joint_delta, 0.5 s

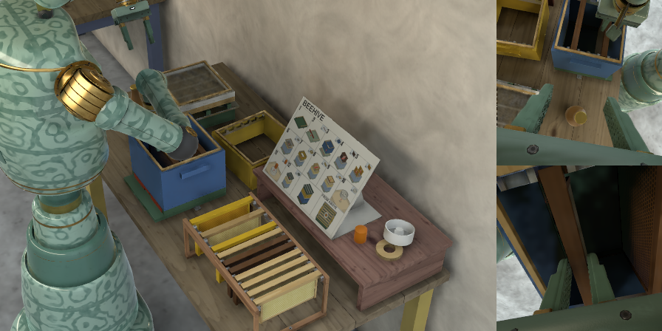R joints 50 9 -81 99 94 -133 43, 329 -10 185, 0 -16 -99, 100 0 0, 21. L joints 37 62 -27 115 132 -102 -19, 400 250 385, 0 -58 -82, -100 0 0, 62. Torso joints 372. Base. Camera -416 -1767 1664, 40 66 -64, 86 -51 0

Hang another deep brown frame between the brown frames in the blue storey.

R569593496612619476632500 L501501500501501500501500 B500500500
